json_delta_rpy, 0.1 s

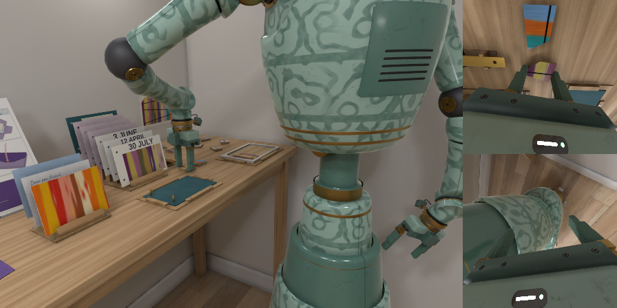R -11 -253 568, 38 31 -87, -15 -91 -39, 110. L 336 343 822, 0 0 -100, -89 -46 0, 48. Base. Camera -632 523 1139, 91 -32 -28, -34 -94 -2

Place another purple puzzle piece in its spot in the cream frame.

{"left": {"position": {"x": 0.7, "y": -2.1, "z": 10.4}, "rotation": {"roll": 0.5, "pitch": -1.4, "yaw": 1.0}, "grip": 0.40}}
